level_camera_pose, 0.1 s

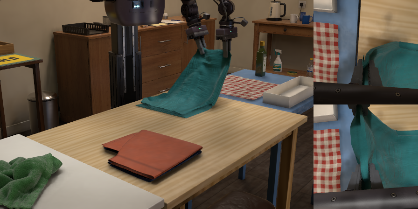R 221 363 1968, 32 91 -27, -66 1 -75, 14. L 319 363 1884, 5 100 -3, -66 1 -75, 9. Base. Camera 582, 0 30 95, 100 1 0
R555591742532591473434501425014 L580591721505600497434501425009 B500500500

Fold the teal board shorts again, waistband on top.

R556591743531591473434500425010 L581591722505600497434501425007 B491540500
